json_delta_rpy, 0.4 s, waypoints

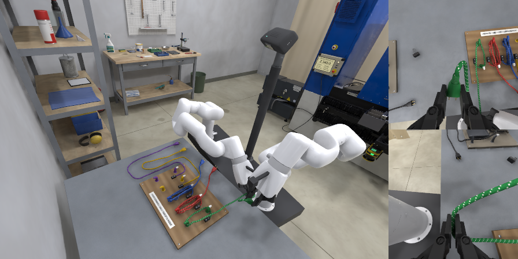R 203 325 108, -6 71 -70, 100 9 0, 6. L 329 432 264, 44 2 -90, 5 -100 0, 23. Camera 770 698 858, -41 -72 -56, -89 45 8

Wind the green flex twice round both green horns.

{"right": {"position": {"x": 9.0, "y": -87.0, "z": -51.1}, "rotation": {"roll": -0.4, "pitch": 0.2, "yaw": -2.5}, "grip": 0.00}, "left": {"position": {"x": -10.5, "y": -53.7, "z": -42.7}, "rotation": {"roll": -0.3, "pitch": 5.8, "yaw": -10.6}, "grip": 0.00}}
